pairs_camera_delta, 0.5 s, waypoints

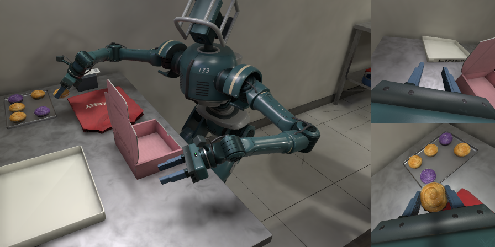R -571 -143 1352, -67 62 41, 0 -55 84, 57. L -63 143 853, -94 35 6, -16 -55 82, 45. Base. Camera 1596, 1 -83 -55

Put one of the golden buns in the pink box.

R: position x=+110 y=+29 z=-42 rotation rx=-0.3 ry=-10.1 rz=-11.9 grip=-1 | L: position x=+0 y=+0 z=+0
